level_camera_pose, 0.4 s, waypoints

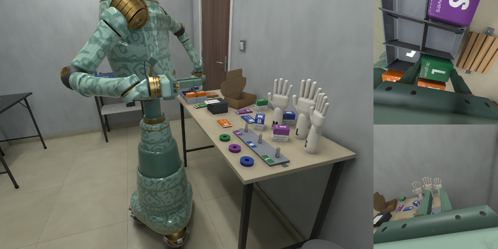R 25 148 635, 97 -1 23, 23 -1 -97, 20. L 77 450 1608, 0 100 -1, 96 0 27, 72. Base. Camera 525, -2 43 90, 100 5 0
R506537409597499523523499403020 L519612652500600499596500527072 B500500500

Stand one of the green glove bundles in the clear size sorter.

L519613652500600499596500527087
